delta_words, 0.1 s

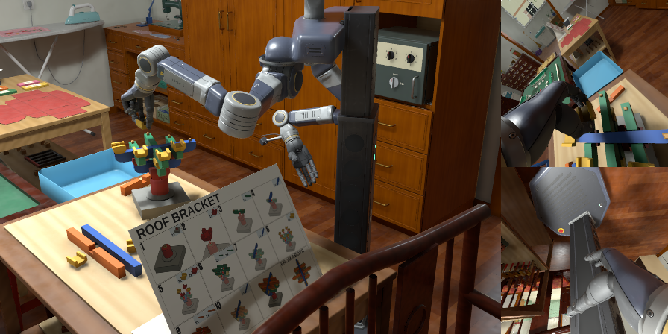R 161 843 1881, 13 13 -98, 38 91 17, 96, tips 15 -12 123, 21 106 124, 4 106 125, -13 107 122, -28 104 102. L -328 542 1595, -1 100 1, 65 2 -76, 31, tips 15 -22 124, 23 -68 126, 6 -69 125, -10 -42 56, -22 -42 51. Base. Camera 1606, -1 40 92, 100 3 0

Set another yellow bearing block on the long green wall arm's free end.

R down 1t500500500 L left 3 away 36 cw 11 close 15t502485496i499509498m500506498r500500501l500500500 B500500500
